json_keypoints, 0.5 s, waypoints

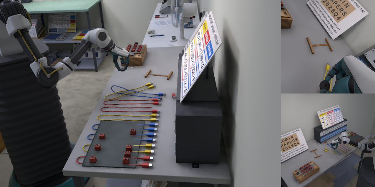R 457 -359 961, 0 0 -100, 99 -16 0, 11, tips 15 28 124, 15 62 125, 7 44 65, -10 41 58, -22 41 52. Base. Camera -123 -1648 1570, 41 78 -48, 87 -49 -7
{"arm": {"points": [456.4, -358.8, 1081.2, 441.6, -356.5, 961.1, 471.9, -361.5, 961.2], "thumb": [14.6, 27.7, 124.4], "index": [15.3, 62.3, 125.2], "middle": [6.5, 44.4, 64.5], "ring": [-10.3, 41.5, 58.0], "little": [-21.5, 40.9, 52.4]}, "base": [0.0, 0.0, 0.000]}

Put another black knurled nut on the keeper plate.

{"arm": {"points": [510.4, -325.5, 1082.9, 502.9, -331.0, 962.9, 518.5, -318.6, 963.0], "thumb": [15.9, 36.0, 122.3], "index": [16.3, 54.7, 123.1], "middle": [6.5, 44.4, 64.4], "ring": [-10.5, 41.7, 57.9], "little": [-21.1, 40.9, 52.3]}, "base": [0.2, 0.1, 0.000]}
